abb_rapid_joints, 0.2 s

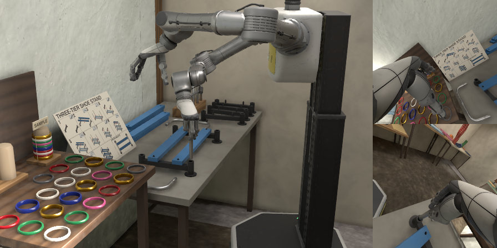R joints 59 13 -73 99 71 -60 -21, 453 192 172, 2 -1 -100, -34 94 -1, 6, tips 16 38 134, 26 59 135, 6 62 135, -11 46 60. L joints 72 90 -67 110 -98 50 -151, 595 322 433, 7 -2 -100, -97 25 -7, 104, tips 9 10 133, 25 -112 135, 6 -113 135, -11 -113 131. Torso joints 742. Base. Camera 355 2009 809, 6 -95 -31, -100 -7 0
T_ROB_R: MoveAbsJ [58.9,13.5,-72.7,99.2,70.7,-59.7,-20.7], vmax, fine, tool0;
T_ROB_R: g_MoveTo 6.1;
T_ROB_R: Set_thumb [16.5,38.2,134.2];
T_ROB_R: Set_index [26.3,58.7,135.2];
T_ROB_R: Set_middle [6.4,62.2,135.4];
T_ROB_R: Set_ring [-10.7,46.2,59.9];
T_ROB_L: MoveAbsJ [72.4,90.0,-66.7,109.7,-97.5,50.2,-150.9], vmax, fine, tool0;
T_ROB_L: g_MoveTo 103.7;
T_ROB_L: Set_thumb [8.8,9.9,133.1];
T_ROB_L: Set_index [24.9,-112.5,134.8];
T_ROB_L: Set_middle [6.5,-112.6,135.3];
T_ROB_L: Set_ring [-11.4,-113.2,131.3];
Set_torso [742.0];
Set_base [0.0,0.0,0.0];

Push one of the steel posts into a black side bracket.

T_ROB_R: MoveAbsJ [58.5,13.3,-72.7,98.8,70.7,-59.2,-21.2], vmax, fine, tool0;
T_ROB_R: g_MoveTo 0.0;
T_ROB_R: Set_thumb [13.5,54.0,129.0];
T_ROB_R: Set_index [24.7,52.9,133.2];
T_ROB_R: Set_middle [6.1,53.6,131.6];
T_ROB_R: Set_ring [-10.7,46.3,59.8];
T_ROB_L: MoveAbsJ [72.4,90.0,-66.7,109.7,-97.5,50.1,-151.0], vmax, fine, tool0;
